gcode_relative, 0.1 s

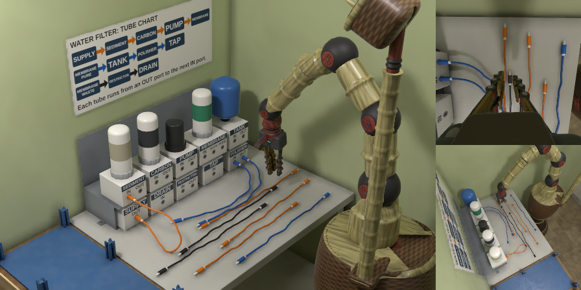R 506 -189 88, -2 -18 -98, -100 9 0, 20. Camera -545 1661 1418, 50 -70 -50, -81 -58 0

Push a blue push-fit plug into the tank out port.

G91 G1 X-0.8 Y-0.4 Z0.2 A-0.1 B-0.1 C-0.5 S20.2
